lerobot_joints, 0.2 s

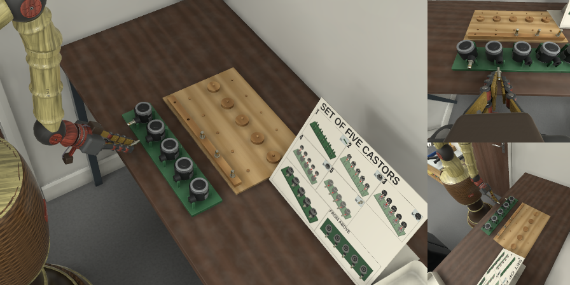R joints -24 12 61 116 5 -54 -2, 447 166 47, 67 22 -71, 35 -93 4, 9. Torso joints 262. Base. Camera 432 -1048 1491, 14 62 -77, 97 -23 -1
{"j1.pos": -24.1, "j2.pos": 11.8, "j3.pos": 61.0, "j4.pos": 116.1, "j5.pos": 4.8, "j6.pos": -54.2, "j7.pos": -2.0, "grip.pos": 7, "t1.pos": 262.2, "forward.pos": 0.0, "left.pos": 0.0, "turn_left.pos": 0.0}

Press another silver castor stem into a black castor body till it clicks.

{"j1.pos": -23.9, "j2.pos": 12.9, "j3.pos": 61.0, "j4.pos": 114.6, "j5.pos": 5.0, "j6.pos": -53.6, "j7.pos": 0.9, "grip.pos": 0, "t1.pos": 262.3, "forward.pos": 0.0, "left.pos": 0.0, "turn_left.pos": 0.0}
